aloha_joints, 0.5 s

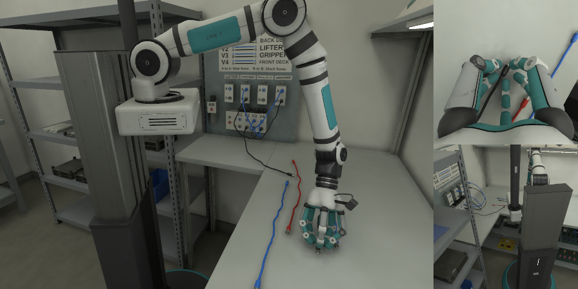R joints 9 67 94 129 -41 79, 509 -198 22, -22 -48 -85, -76 63 -16, 31, tips 0 -24 147, 22 -7 147, 14 19 146, -13 19 146, -21 -7 146. Torso joints 895. Base. Camera 224 -713 530, 1 93 -37, 100 -2 -2
[0.152, 1.164, 1.647, 2.246, -0.714, 1.380, 0.20, 0.000, -0.024, 0.147, 0.022, -0.007, 0.147, 0.014, 0.019, 0.146, -0.013, 0.019, 0.146, -0.021, -0.007, 0.146, 0.895, 0.000, 0.000, 0.000]

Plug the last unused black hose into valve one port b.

[0.143, 1.180, 1.631, 2.251, -0.715, 1.384, 0.08, 0.000, -0.017, 0.144, 0.013, -0.004, 0.143, 0.008, 0.010, 0.143, -0.008, 0.012, 0.143, -0.012, -0.004, 0.143, 0.895, 0.000, 0.000, 0.000]
